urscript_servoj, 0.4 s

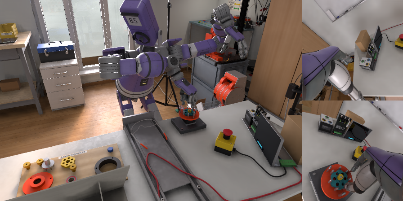R joints 143 22 -96 121 69 -71 77, 452 67 139, 0 0 -100, 88 48 0, 20, tips 15 23 125, 15 72 126, 7 44 70, -10 41 62. L joints 155 82 -65 119 90 -115 51, 380 373 335, 0 0 -100, -94 -34 0, 96, tips 15 12 123, 21 -106 124, 4 -106 125, -13 -107 122. Torso joints 293. Base. Camera 1212 -469 688, -79 35 -50, 41 91 -1
servoj([2.5000, 0.3901, -1.6764, 2.1150, 1.2000, -1.2365, 1.3413]) # right
rq_move(202) # right
set_thumb([0.015, 0.023, 0.125]) # right
set_index([0.015, 0.072, 0.126]) # right
set_middle([0.007, 0.044, 0.070]) # right
set_ring([-0.010, 0.041, 0.062]) # right
servoj([2.7090, 1.4282, -1.1277, 2.0747, 1.5639, -2.0122, 0.8868]) # left
rq_move(0) # left
set_thumb([0.015, 0.012, 0.123]) # left
set_index([0.021, -0.106, 0.124]) # left
set_middle([0.004, -0.106, 0.125]) # left
set_ring([-0.013, -0.107, 0.122]) # left
set_torso([0.293])
set_base([0.000, 0.000, 0.0000])

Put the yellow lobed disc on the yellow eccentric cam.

servoj([2.5712, 0.7372, -1.6976, 2.2959, 1.2529, -1.2840, 1.3200]) # right
rq_move(143) # right
set_thumb([0.015, 0.008, 0.125]) # right
set_index([0.015, 0.086, 0.126]) # right
set_middle([0.006, 0.044, 0.074]) # right
set_ring([-0.010, 0.040, 0.066]) # right
servoj([2.7103, 1.4272, -1.1267, 2.0731, 1.5639, -2.0140, 0.8859]) # left
set_base([0.000, 0.000, 0.0001])
